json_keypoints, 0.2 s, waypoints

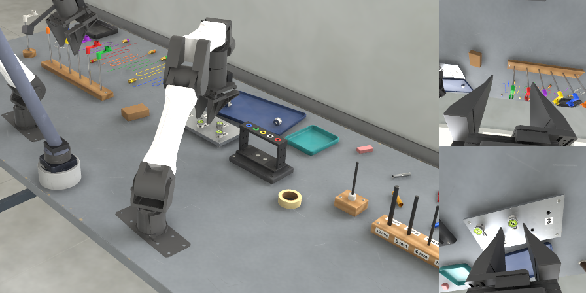R 425 -30 44, 2 1 -100, -3 100 1, 40. L 215 318 189, 32 -1 -95, 1 100 -1, 75. Camera -579 -1245 885, 57 65 -51, 76 -65 3
{"right": {"points": [422.9, -30.9, 164.2, 425.9, -59.9, 44.0, 424.2, 0.0, 44.5]}, "left": {"points": [176.2, 318.7, 302.7, 215.0, 365.0, 188.7, 214.5, 270.0, 189.5]}}

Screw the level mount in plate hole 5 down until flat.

{"right": {"points": [422.5, -28.5, 165.0, 438.6, -53.2, 44.9, 412.1, 0.3, 45.2]}, "left": {"points": [177.2, 317.5, 302.1, 215.3, 364.2, 188.0, 215.5, 269.2, 188.7]}}
